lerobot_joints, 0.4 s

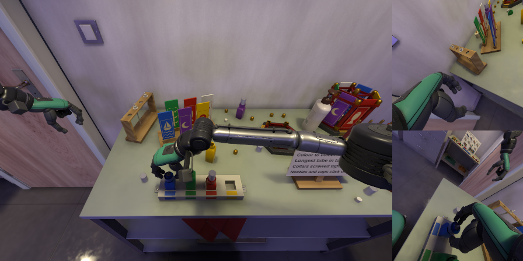R joints 75 27 -91 106 70 -49 0, 382 88 898, 1 -2 -100, 18 98 -2, 36, tips 15 21 124, 23 72 125, 7 72 125, -10 40 65, -22 40 57. L joints 39 63 -21 75 85 -68 -37, 543 459 967, 1 0 -100, -86 50 -1, 38, tips 15 -20 125, 23 -74 125, 6 -73 125, -10 -40 66, -21 -39 60. Torso joints 302. Base. Head 0 40. Camera 114 0 1361, 72 0 -70, 0 -100 0
{"right_j1.pos": 74.7, "right_j2.pos": 27.4, "right_j3.pos": -91.1, "right_j4.pos": 105.6, "right_j5.pos": 70.3, "right_j6.pos": -49.0, "right_j7.pos": -0.3, "right_grip.pos": 37, "right_thumb_x.pos": 14.7, "right_thumb_y.pos": 21.3, "right_thumb_z.pos": 124.1, "right_index_x.pos": 23.4, "right_index_y.pos": 72.2, "right_index_z.pos": 125.3, "right_middle_x.pos": 6.7, "right_middle_y.pos": 71.7, "right_middle_z.pos": 125.2, "right_ring_x.pos": -10.0, "right_ring_y.pos": 40.3, "right_ring_z.pos": 64.8, "right_little_x.pos": -21.9, "right_little_y.pos": 40.0, "right_little_z.pos": 57.3, "left_j1.pos": 38.9, "left_j2.pos": 62.5, "left_j3.pos": -21.3, "left_j4.pos": 75.0, "left_j5.pos": 85.3, "left_j6.pos": -68.2, "left_j7.pos": -36.7, "left_grip.pos": 40, "left_thumb_x.pos": 15.1, "left_thumb_y.pos": -20.4, "left_thumb_z.pos": 124.5, "left_index_x.pos": 23.4, "left_index_y.pos": -73.7, "left_index_z.pos": 125.4, "left_middle_x.pos": 6.3, "left_middle_y.pos": -73.1, "left_middle_z.pos": 125.0, "left_ring_x.pos": -10.1, "left_ring_y.pos": -40.4, "left_ring_z.pos": 65.8, "left_little_x.pos": -21.2, "left_little_y.pos": -39.4, "left_little_z.pos": 59.7, "t1.pos": 301.7, "forward.pos": 0.0, "left.pos": 0.0, "turn_left.pos": 0.0, "pan.pos": 0.0, "tilt.pos": 40.4}

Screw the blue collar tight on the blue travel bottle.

{"right_j1.pos": 73.8, "right_j2.pos": 17.4, "right_j3.pos": -86.0, "right_j4.pos": 84.8, "right_j5.pos": 103.9, "right_j6.pos": -67.4, "right_j7.pos": -64.2, "right_grip.pos": 37, "right_thumb_x.pos": 14.8, "right_thumb_y.pos": 21.1, "right_thumb_z.pos": 124.1, "right_index_x.pos": 23.4, "right_index_y.pos": 72.3, "right_index_z.pos": 125.3, "right_middle_x.pos": 6.9, "right_middle_y.pos": 72.1, "right_middle_z.pos": 125.2, "right_ring_x.pos": -9.8, "right_ring_y.pos": 40.0, "right_ring_z.pos": 65.2, "right_little_x.pos": -21.9, "right_little_y.pos": 39.9, "right_little_z.pos": 58.9, "left_j1.pos": 39.0, "left_j2.pos": 62.5, "left_j3.pos": -21.3, "left_j4.pos": 74.9, "left_j5.pos": 85.3, "left_j6.pos": -68.3, "left_j7.pos": -36.8, "left_grip.pos": 39, "left_thumb_x.pos": 15.3, "left_thumb_y.pos": -20.7, "left_thumb_z.pos": 124.6, "left_index_x.pos": 23.3, "left_index_y.pos": -73.6, "left_index_z.pos": 125.4, "left_middle_x.pos": 6.3, "left_middle_y.pos": -73.0, "left_middle_z.pos": 125.7, "left_ring_x.pos": -10.1, "left_ring_y.pos": -40.4, "left_ring_z.pos": 66.0, "left_little_x.pos": -20.9, "left_little_y.pos": -39.5, "left_little_z.pos": 59.7, "t1.pos": 301.7, "forward.pos": 0.0, "left.pos": 0.0, "turn_left.pos": 0.0, "pan.pos": 0.0, "tilt.pos": 40.4}
